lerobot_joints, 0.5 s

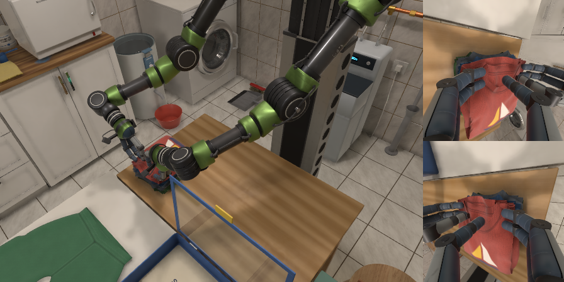R joints 22 33 45 65 -107 68, 608 -261 94, 2 50 -87, 4 -87 -50, 28, tips 0 -24 145, 12 22 146, -12 21 146. L joints -23 33 44 76 -63 85, 609 -175 94, 2 -52 -85, 3 -85 52, 28, tips 0 24 146, 12 -22 147, -12 -21 146. Torso joints 709. Base. Camera 955 486 909, -49 -52 -70, -68 73 -5
{"right_j1.pos": 22.1, "right_j2.pos": 33.4, "right_j3.pos": 45.0, "right_j4.pos": 64.7, "right_j5.pos": -106.7, "right_j6.pos": 68.3, "right_grip.pos": 22, "right_thumb_x.pos": 0.0, "right_thumb_y.pos": -23.5, "right_thumb_z.pos": 145.1, "right_index_x.pos": 11.5, "right_index_y.pos": 21.8, "right_index_z.pos": 146.0, "right_middle_x.pos": -11.5, "right_middle_y.pos": 21.1, "right_middle_z.pos": 146.3, "left_j1.pos": -22.7, "left_j2.pos": 33.5, "left_j3.pos": 44.0, "left_j4.pos": 75.6, "left_j5.pos": -63.0, "left_j6.pos": 85.0, "left_grip.pos": 22, "left_thumb_x.pos": 0.0, "left_thumb_y.pos": 23.5, "left_thumb_z.pos": 145.8, "left_index_x.pos": 11.5, "left_index_y.pos": -21.6, "left_index_z.pos": 146.6, "left_middle_x.pos": -11.5, "left_middle_y.pos": -21.3, "left_middle_z.pos": 146.4, "t1.pos": 709.4, "forward.pos": 0.0, "left.pos": 0.0, "turn_left.pos": 0.0}

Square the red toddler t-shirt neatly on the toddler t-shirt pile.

{"right_j1.pos": 22.1, "right_j2.pos": 33.4, "right_j3.pos": 44.8, "right_j4.pos": 64.7, "right_j5.pos": -106.6, "right_j6.pos": 68.1, "right_grip.pos": 25, "right_thumb_x.pos": 0.0, "right_thumb_y.pos": -23.8, "right_thumb_z.pos": 145.1, "right_index_x.pos": 11.5, "right_index_y.pos": 22.2, "right_index_z.pos": 146.1, "right_middle_x.pos": -11.5, "right_middle_y.pos": 27.0, "right_middle_z.pos": 148.3, "left_j1.pos": -23.8, "left_j2.pos": 29.3, "left_j3.pos": 57.3, "left_j4.pos": 68.1, "left_j5.pos": -64.1, "left_j6.pos": 94.6, "left_grip.pos": 28, "left_thumb_x.pos": 0.0, "left_thumb_y.pos": 26.6, "left_thumb_z.pos": 145.8, "left_index_x.pos": 11.5, "left_index_y.pos": -26.0, "left_index_z.pos": 146.8, "left_middle_x.pos": -11.5, "left_middle_y.pos": -26.0, "left_middle_z.pos": 147.3, "t1.pos": 709.2, "forward.pos": 0.0, "left.pos": 0.0, "turn_left.pos": 0.0}
